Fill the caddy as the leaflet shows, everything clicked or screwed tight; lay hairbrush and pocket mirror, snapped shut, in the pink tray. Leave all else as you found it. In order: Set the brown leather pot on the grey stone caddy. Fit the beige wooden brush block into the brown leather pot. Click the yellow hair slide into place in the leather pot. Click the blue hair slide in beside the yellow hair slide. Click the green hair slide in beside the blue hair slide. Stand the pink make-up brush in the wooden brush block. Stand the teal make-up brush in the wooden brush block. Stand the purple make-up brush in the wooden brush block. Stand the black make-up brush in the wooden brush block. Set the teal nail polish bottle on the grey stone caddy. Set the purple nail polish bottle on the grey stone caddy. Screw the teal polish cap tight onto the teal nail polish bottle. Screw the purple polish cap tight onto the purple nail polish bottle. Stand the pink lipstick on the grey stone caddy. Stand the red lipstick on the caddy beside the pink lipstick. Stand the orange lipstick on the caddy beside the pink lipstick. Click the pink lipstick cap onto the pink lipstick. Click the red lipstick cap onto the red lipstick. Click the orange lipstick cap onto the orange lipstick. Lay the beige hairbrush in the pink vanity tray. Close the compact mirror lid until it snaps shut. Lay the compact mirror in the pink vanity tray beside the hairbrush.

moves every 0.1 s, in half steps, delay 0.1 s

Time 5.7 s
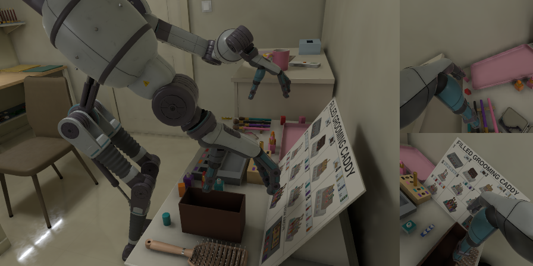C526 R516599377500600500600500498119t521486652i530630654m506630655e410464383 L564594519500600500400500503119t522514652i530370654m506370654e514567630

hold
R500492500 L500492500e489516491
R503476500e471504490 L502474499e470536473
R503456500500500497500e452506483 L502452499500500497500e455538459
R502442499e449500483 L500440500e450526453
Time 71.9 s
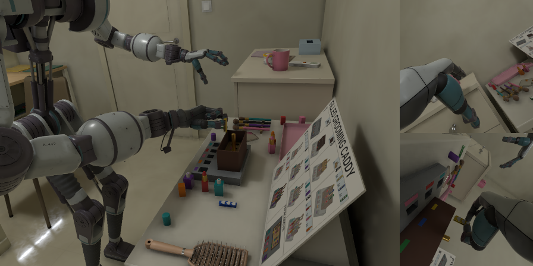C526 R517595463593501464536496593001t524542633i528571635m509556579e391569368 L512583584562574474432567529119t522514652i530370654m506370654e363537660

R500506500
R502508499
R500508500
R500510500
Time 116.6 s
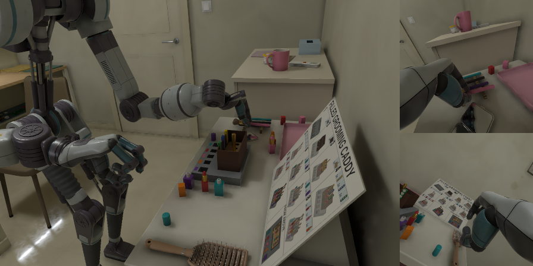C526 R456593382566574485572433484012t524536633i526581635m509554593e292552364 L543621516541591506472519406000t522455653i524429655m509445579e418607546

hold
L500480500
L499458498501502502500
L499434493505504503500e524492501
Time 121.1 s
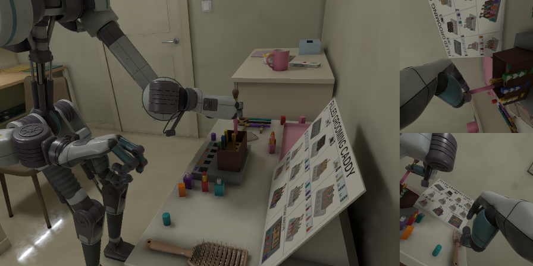C526 R456593382566574485572433484012t524536633i526581635m509554593e292552364 L521583453546537581412505548000t522455652i524429655m509445579e450589528

L500542500
L497540500
L497530500
L500516500
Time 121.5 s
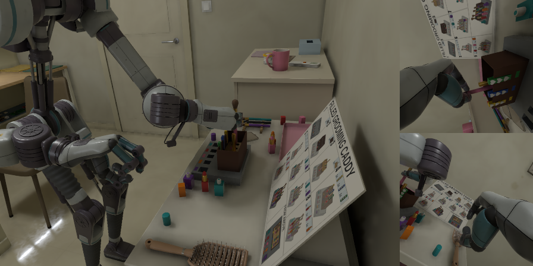C526 R456593382566574485572433484012t524536633i526581635m509554593e292552364 L521592453546538580412506547000t522455652i524429655m509445579e448591530

L500506500
hold
hold
L500504500
L500508500
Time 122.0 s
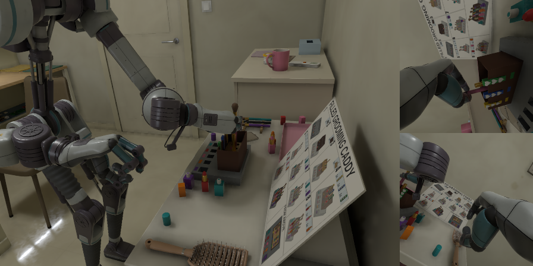C526 R456593382566574485572433484012t524536633i526581635m509554593e292552364 L521594453546538580412506548000t522455652i524429655m509445579e447592530

hold
L500504497
L500506497
L500508500
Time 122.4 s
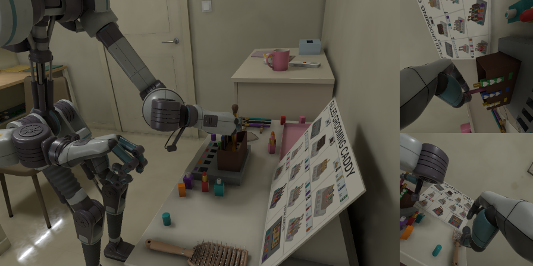C526 R456593382566574485572433484012t524536633i526581635m509554593e292552364 L521595452546538580412506548000t522455652i524429655m509445579e447592530

L498510501
L500508500
L500508500
L500508500
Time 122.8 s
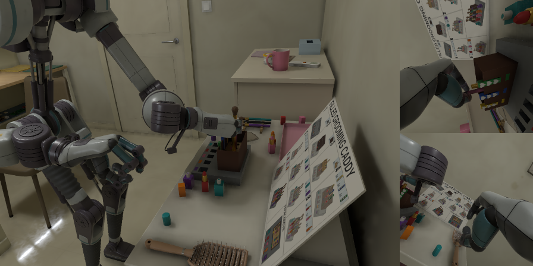C526 R456593382566574485572433484012t524536633i526581635m509554593e292552364 L521597452546538580412506548000t522455652i524429655m509445579e446592530

L500510500
L500508500
hold
hold
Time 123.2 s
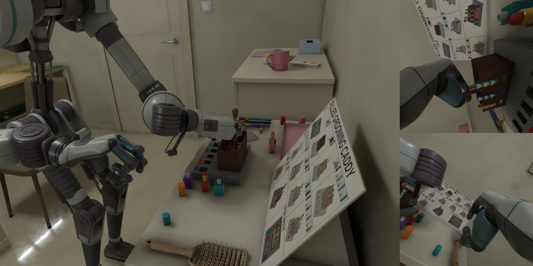C526 R456593382566574485572433484012t524536633i526581635m509554593e292552364 L521599452546538580412506548000t522455652i524429655m509445579e446593530

Lt503492498
hold
L500502500
L500508500
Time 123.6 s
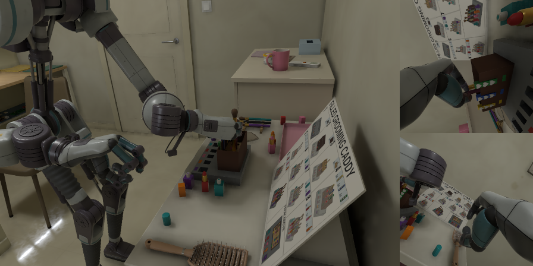C526 R456593382566574485572433484012t524536633i526581635m509554593e292552364 L521599452546538580412506548000t522455653i524429655m509445579e445593530

L500514500
L500516500
L500514500
L500510500
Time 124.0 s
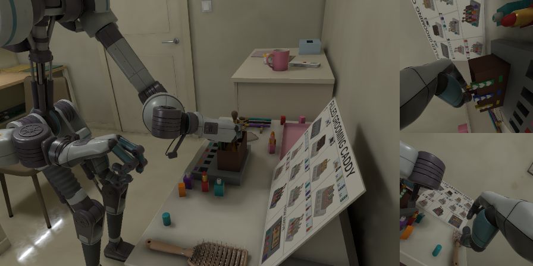C526 R456593382566574485572433484012t524536633i526581635m509554593e292552364 L521601452546538580412506548000t523455653i524429655m509445579e445593530

hold
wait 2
Lt501496499i501504499
Lt501500500i500501500
Lt500501500i500499500
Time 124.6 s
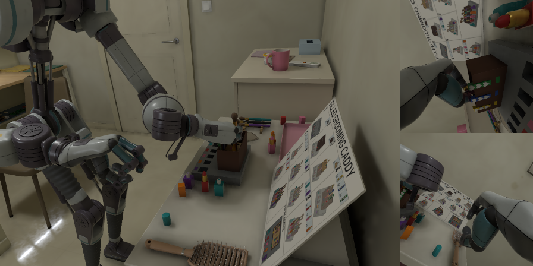C526 R456593382566574485572433484012t524536633i526581635m509554593e292552364 L521603452546538580412506548000t523455653i524429655m509445579e444593530

hold
Lt500501500i500499500
Lt500501500i500499500
Lt500505500i499495500m500500501
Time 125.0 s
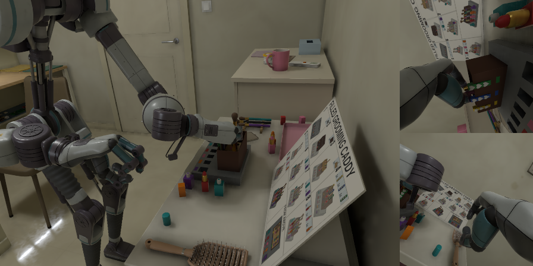C526 R456593382566574485572433484012t524536633i526581635m509554593e292552364 L521603452546538580412506548001t523457653i524428655m509445579e444593530

Li499495500m500500502
Lt499503500m500501508
Lm500501506
Lt499501500m500503506
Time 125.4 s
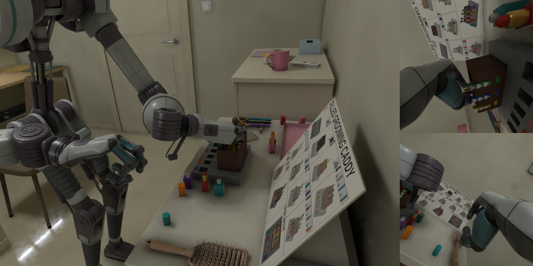C526 R456593382566574485572433484012t524536633i526581635m509554593e292552364 L521603452546538580412506548007t522461653i523423655m509445582e444593530

Lm500502505
Lm500501504
hold
Lm500499502
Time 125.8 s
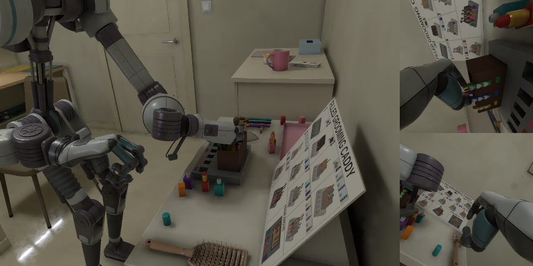C526 R456593382566574485572433484012t524536633i526581635m509554593e292552364 L521603452546538580412506548006t521462653i523422655m509448590e444593530

Lm500499502
L498496494m500499502
L493490485m500499501
L486484475m500499501e505494478
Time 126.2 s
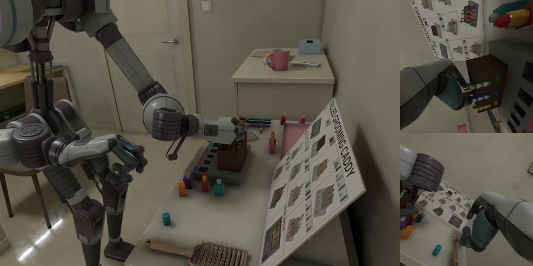C526 R456593382566574485572433484012t524536633i526581635m509554593e292552364 L521602452546538580412506548007t521462653i523422655m509447592e444593530

L481482469e502492472
L480480467e500492469
L483482470
L488488479
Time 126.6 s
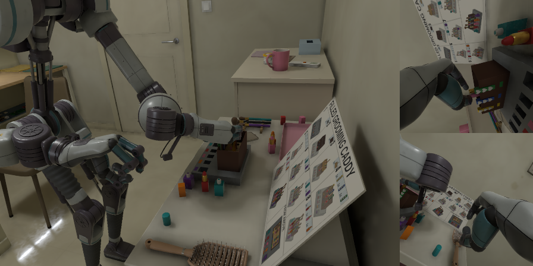C526 R456593382566574485572433484012t524536633i526581635m509554593e292552364 L517599446546538580412506548007t521462653i523422655m509446593e445592525

L492494488
hold
hold
hold
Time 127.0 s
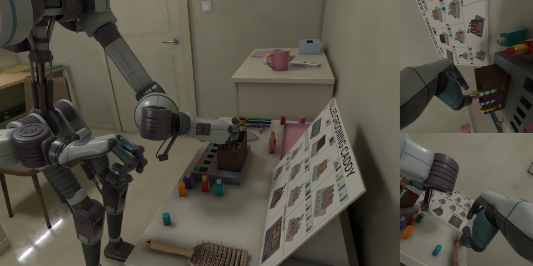C526 R456593382566574485572433484012t524536633i526581635m509554593e292552364 L515597443546538580412506548007t521462653i523422655m509446593e444591522

hold
hold
hold
hold
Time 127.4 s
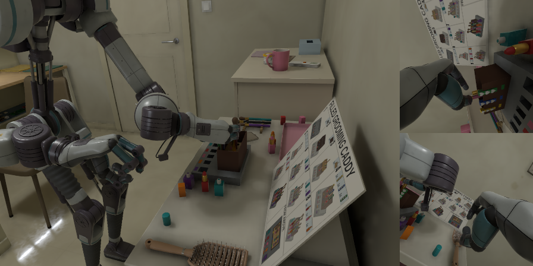C526 R456593382566574485572433484012t524536633i526581635m509554593e292552364 L516597443546538580412506548007t521462653i523422655m509446593e444591522

L503474503499498498500t500498500i500502499
L504448507496496498500t500497500i501505499m500500499
L511430525486490496500t500499500i500501500m499500500
L516432541479484494500i500501500m499500500e518492511
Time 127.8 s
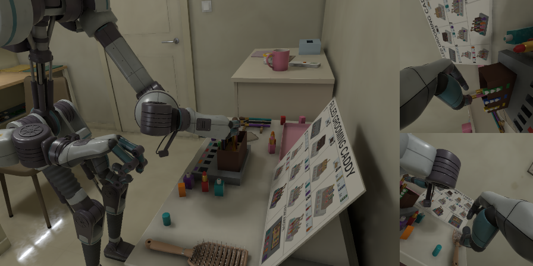C526 R456593382566574485572433484012t524536633i526581635m509554593e292552364 L516592444545538580412507546005t521460653i524425655m509446593e445591522

L524434556474478491500t500500501i500498500m500500501e519492516
L524436559471476490500t500499500i500499500e516494515
L523438562471474490500t500499500
L523438562471474490500e496504501
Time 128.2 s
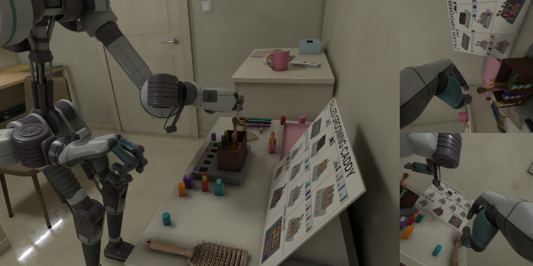C526 R456593382566574485572433484012t524536633i526581635m509554593e292552364 L520579454537551578407519532004t521460653i524424655m508446593e448589525

L525436560471474488500e482510491
L522438560473476489500
L523436562473476489500e498500491
L525438563473476489500e499498490
